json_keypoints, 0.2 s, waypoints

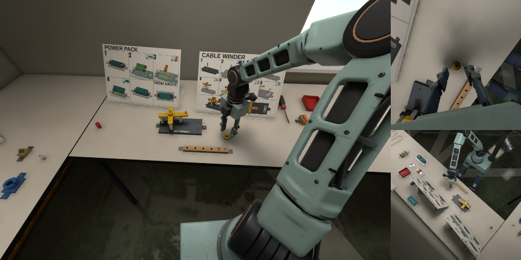R 472 -47 855, 0 1 -100, -84 -55 0, 45. Base. Camera -3 130 1427, 65 -4 -76, -6 -100 0
{"arm": {"points": [471.9, -47.9, 974.9, 499.0, -29.5, 855.0, 444.4, -65.1, 854.9]}, "base": [0.0, 0.0, 0.000]}

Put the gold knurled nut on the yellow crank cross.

{"arm": {"points": [470.7, -50.4, 970.9, 497.8, -32.4, 850.9, 443.2, -68.0, 851.0]}, "base": [0.1, -0.2, 0.000]}
